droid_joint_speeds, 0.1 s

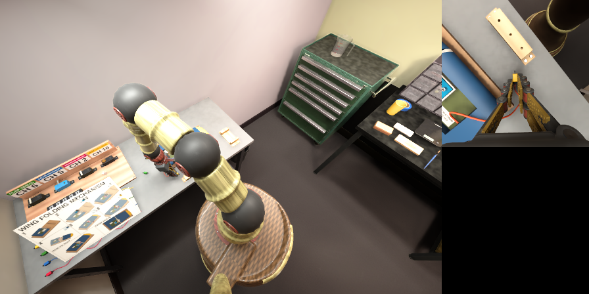R joints 2 45 26 96 -17 22 -23, 512 -50 25, -15 -10 -98, -60 80 0, 10. Torso joints 420. Base. Camera 21 136 1046, 31 -43 -85, -80 -59 0

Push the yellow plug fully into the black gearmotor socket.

[0.02, -0.20, -0.04, 0.14, 0.12, 0.06, -0.09, 1.00, 0.000, 0.000, 0.000, 0.00]
